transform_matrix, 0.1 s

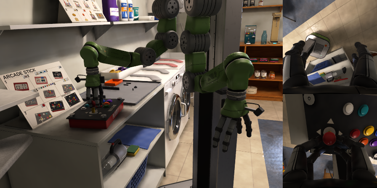R 510 -49 105, 0 0 -100, -36 -93 0, 31, tips 18 -24 147, 18 23 147, -18 18 147, -18 -19 147. L 86 439 75, 0 0 -100, 92 39 0, 126, tips 18 74 147, 18 -74 147, -18 -74 147, -18 74 147. Base. Camera 568 1068 477, -24 -93 -29, -96 27 -5
right matrix: 0.934 -0.357 -0.001 0.510 -0.357 -0.934 0.001 -0.049 -0.001 0.000 -1.000 0.105; gripper: 0.031; thumb: 0.018 -0.024 0.147; index: 0.018 0.023 0.147; middle: -0.018 0.018 0.147; ring: -0.018 -0.019 0.147
left matrix: -0.386 0.923 -0.001 0.086 0.923 0.386 -0.001 0.439 0.000 -0.001 -1.000 0.075; gripper: 0.126; thumb: 0.018 0.074 0.147; index: 0.018 -0.074 0.147; middle: -0.018 -0.074 0.147; ring: -0.018 0.074 0.147
base: 0.000 0.000 0.000

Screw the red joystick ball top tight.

right matrix: 0.665 -0.747 -0.002 0.515 -0.747 -0.665 0.000 -0.041 -0.002 0.001 -1.000 0.105; gripper: 0.014; thumb: 0.018 -0.014 0.144; index: 0.018 0.011 0.144; middle: -0.018 0.009 0.143; ring: -0.018 -0.011 0.143
left matrix: -0.385 0.923 0.000 0.086 0.923 0.385 -0.001 0.439 -0.001 0.000 -1.000 0.075
